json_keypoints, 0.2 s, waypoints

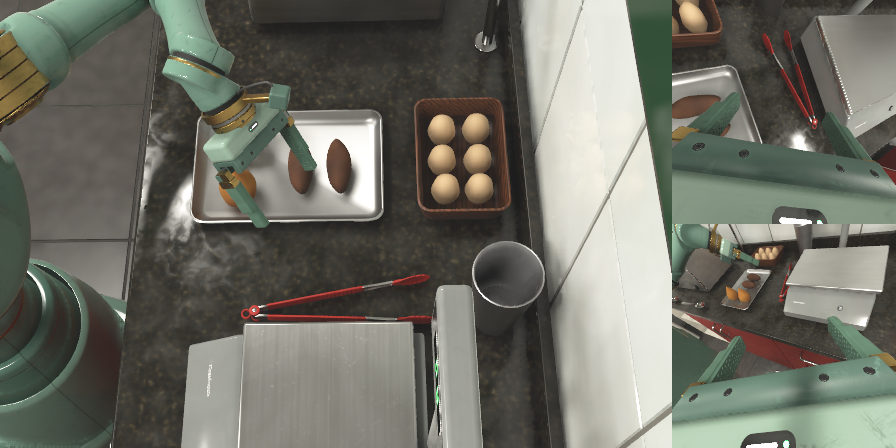R 388 -61 283, 19 85 -50, 97 -24 -6, 110. L 387 431 161, 66 -1 -75, 23 -95 21, 110. Camera 868 121 1234, -33 27 -90, 70 71 -4
{"right": {"points": [365.3, -163.2, 342.8, 324.6, -45.6, 286.7, 450.4, -77.4, 279.3]}, "left": {"points": [307.3, 432.0, 250.7, 401.8, 369.3, 174.7, 371.8, 492.7, 146.9]}}

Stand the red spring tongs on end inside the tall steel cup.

{"right": {"points": [365.4, -163.4, 342.7, 324.6, -45.8, 286.7, 450.5, -77.5, 279.3]}, "left": {"points": [338.5, 400.0, 235.3, 435.4, 354.5, 150.6, 386.9, 473.5, 131.0]}}
